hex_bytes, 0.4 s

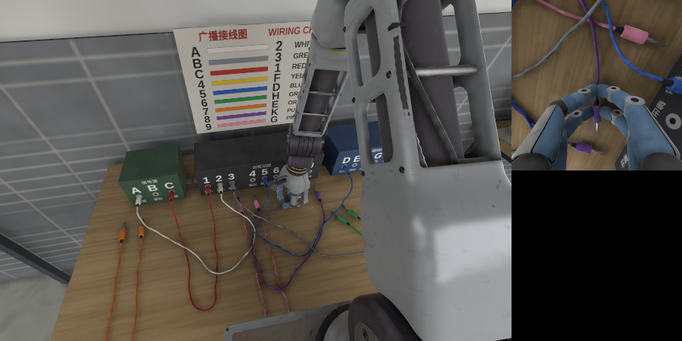R 108 618 443, -5 100 -2, -53 0 85, 0, tips 19 -3 146, 18 6 147, -18 11 144, -18 -11 145. Base. Head -10 47. Camera 637, 0 73 68, 100 0 0

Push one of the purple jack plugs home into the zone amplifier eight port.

7957C15938208146BBFFF800800800800800800800800800800800800800800800800800
